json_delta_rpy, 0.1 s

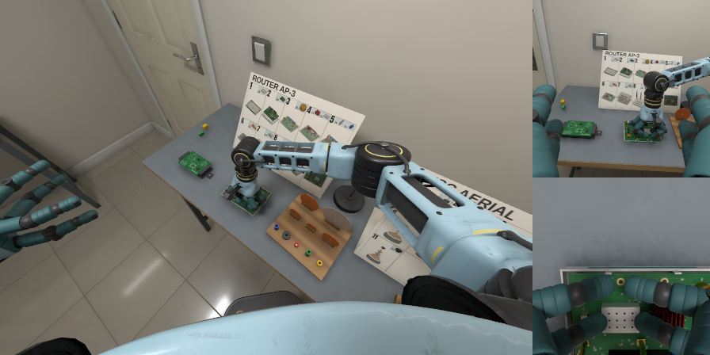R 445 19 863, -14 13 -98, 68 73 0, 6, tips 19 -12 107, 19 10 105, -19 19 109, -19 -20 109. L 338 303 1181, 71 -70 -7, -70 -71 7, 112, tips 19 66 131, 19 -66 131, -19 -66 131, -19 66 131. Base. Camera 123 -9 1456, 58 -8 -81, -14 -99 0

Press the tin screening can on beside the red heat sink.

{"right": {"position": {"x": 0.4, "y": -0.4, "z": -2.5}}}
